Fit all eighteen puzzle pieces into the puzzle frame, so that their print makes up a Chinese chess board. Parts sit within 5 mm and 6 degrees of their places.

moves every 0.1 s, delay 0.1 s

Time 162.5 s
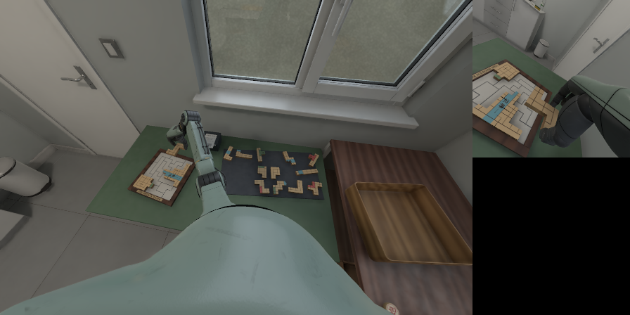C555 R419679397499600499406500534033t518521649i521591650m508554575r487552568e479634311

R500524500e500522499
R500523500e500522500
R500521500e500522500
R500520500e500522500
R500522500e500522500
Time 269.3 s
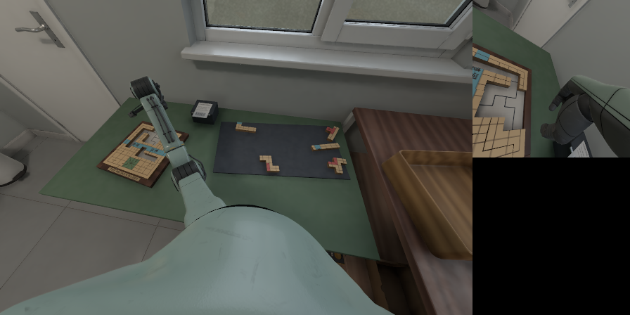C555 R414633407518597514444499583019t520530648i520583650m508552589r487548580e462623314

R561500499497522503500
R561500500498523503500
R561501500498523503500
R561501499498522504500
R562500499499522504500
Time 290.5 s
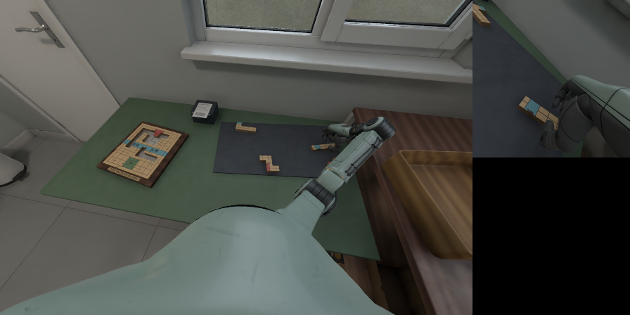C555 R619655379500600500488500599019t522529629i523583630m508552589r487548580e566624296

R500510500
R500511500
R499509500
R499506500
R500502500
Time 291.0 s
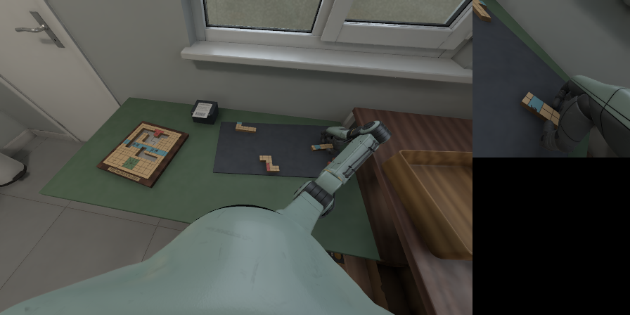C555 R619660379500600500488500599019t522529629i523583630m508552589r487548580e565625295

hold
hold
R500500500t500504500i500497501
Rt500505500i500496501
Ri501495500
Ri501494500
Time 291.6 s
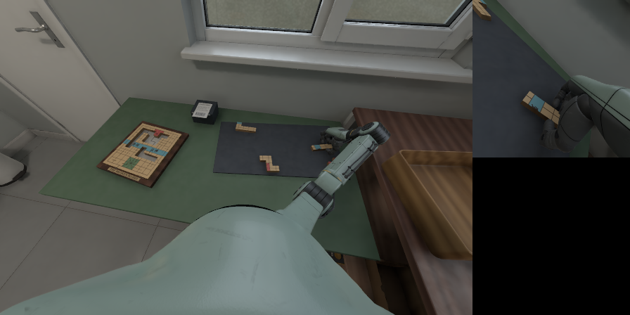C555 R619661379500600500488500599015t523532629i523581631m508552589r487548580e565625295

Rt500502500i501494500
Rt500501498i500496498m500500499r500500499
Rt501507496i501493495m500500496r500500496
Rt501511495i502490494
Rm500500496r500500496
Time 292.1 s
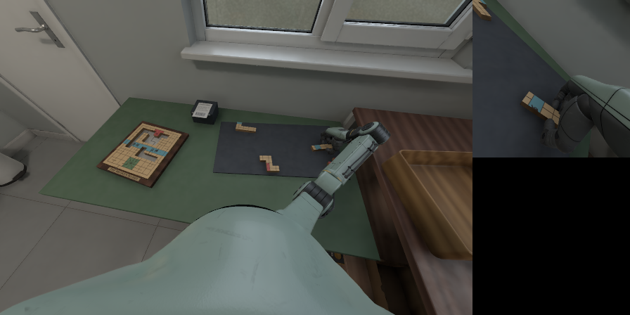C555 R619661379500600500488500599012t522533628i524576630m508552588r487548578e565625295

Rt501512496i502488495m500500496r500500497
Rm500500496r500500497
Rm500500496r500501497
Rm500500496r500501497
R500496500
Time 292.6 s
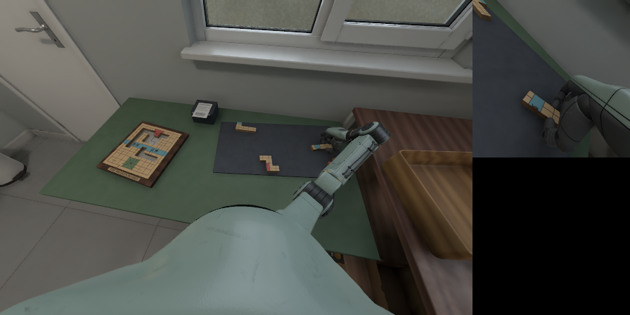C555 R619661379500600500488500599011t523535628i523577630m508552581r487549573e565625295

R500490500m500500497r500501497
R499481500
R498470500499500500500m500501498r500501498
R494462502499499500500m500501498r500501498
R487457504500498500500
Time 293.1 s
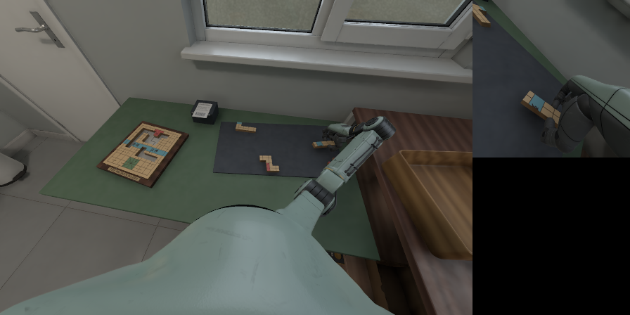C555 R619653379500600500488500599011t523535628i523577630m508553577r487550569e566623296

R476458508500497500500
R463462512500495500500
R454471514500493501500
R448482515499493501500
R445491515499493501500
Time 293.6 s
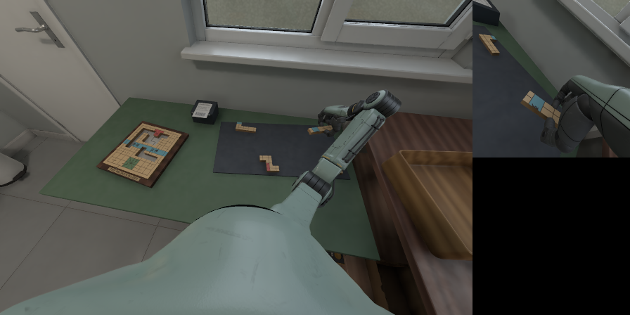C555 R603632384501600500480500598011t523535628i523577630m508554576r486551567e563620303

R444497515500492501500
R443500515500492501500
R443500514500493501500
R443500513500493500500
R442500512500492500500
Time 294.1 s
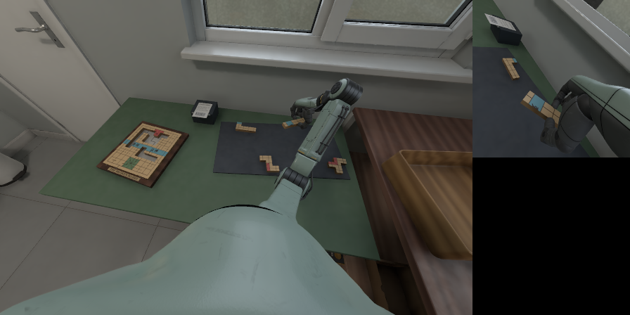C555 R569630392500600500466500594011t523535628i523577630m508554576r486551567e546627310

R442500511500492501500
R442501510500493501500
R442500510500493501500
R441500509500492501500
R441500508500492501500
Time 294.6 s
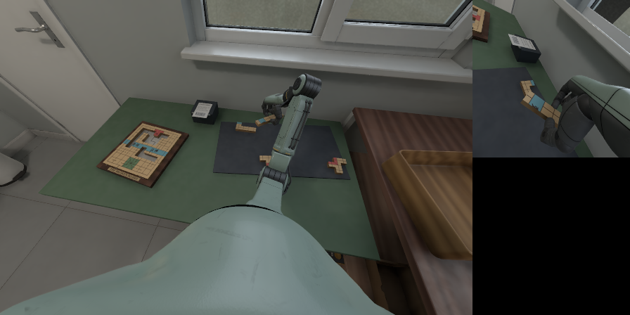C555 R540630398501600500454500589011t523535628i523577630m508554576r486551567e533629314

R440500508500493500500
R440499507500493500500
R440499506500493501500
R440499505501492501500
R440500504501492501500
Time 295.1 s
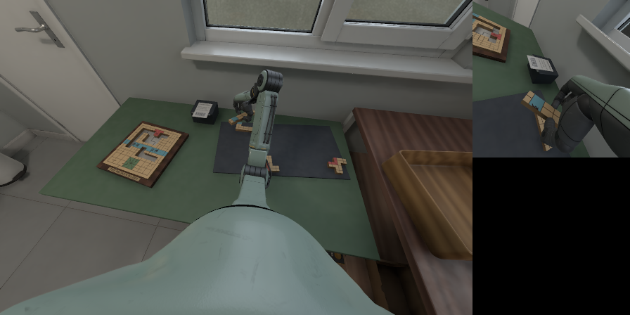C555 R507630402500600500442500581011t523535628i523577630m508554576r486551567e517630318

R440500503500493501500
R439500503500493501500
R439499502501493500500
R439500500501493500500
R440500500500492501500
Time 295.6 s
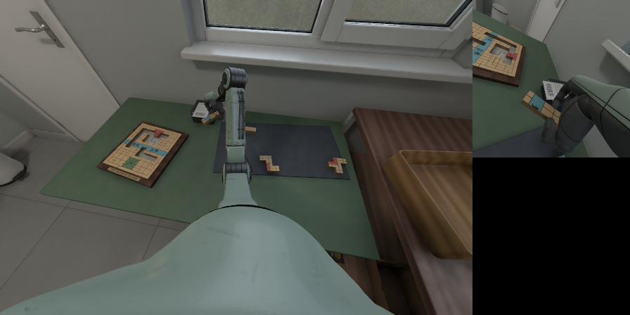C555 R473630404500600500431500572011t523535628i523577630m508554576r486551567e500629320

R440499499500492501500
R439499498501493501500
R439500497501493501500
R440499497501493501500
R440499496500493501500
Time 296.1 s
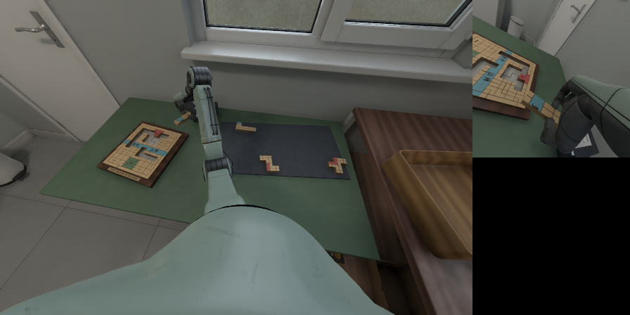C555 R439630403500600500421500562011t523535628i523577630m508554576r486551567e483624322

R440499495500492500500
R441500494501492500500
R441503493501493501500
R441508492501493501500
R442515491501493501500
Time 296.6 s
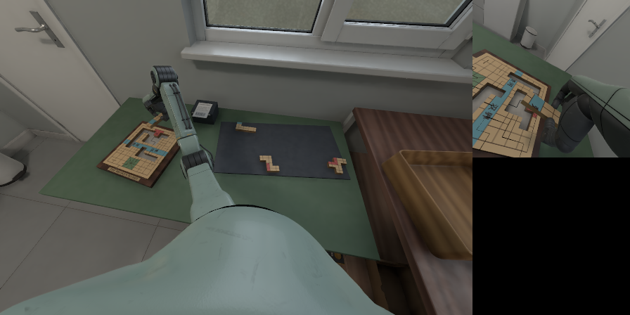C555 R406630400500600500413500550011t523535628i523577630m508554576r486551567e467615322

R442522491501493501500
R446527491501493501500
R452530492501494501500
R463529494501496502500
R476527496501497502500
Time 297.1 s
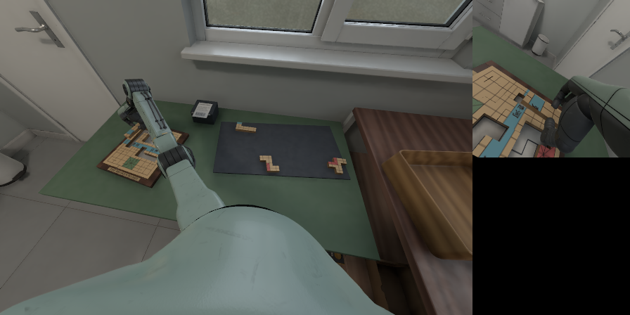C555 R375643395500600500407500538011t523535628i523577630m508554576r486551567e452606319

R488522498
R496514500
R500508501
R501503501500500500500
hold
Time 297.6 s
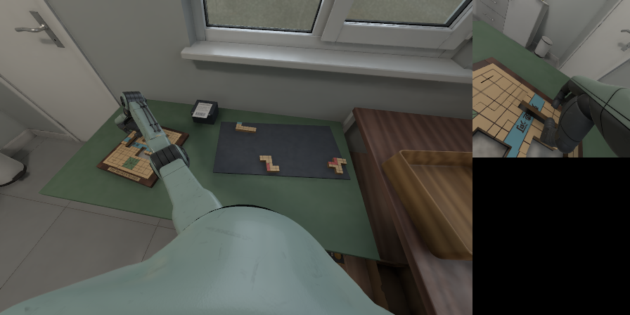C555 R368653393499600501406499535011t523535628i523577630m508554576r486551567e449605318

hold
hold
R501503500501499500500
R501507500
R501507500
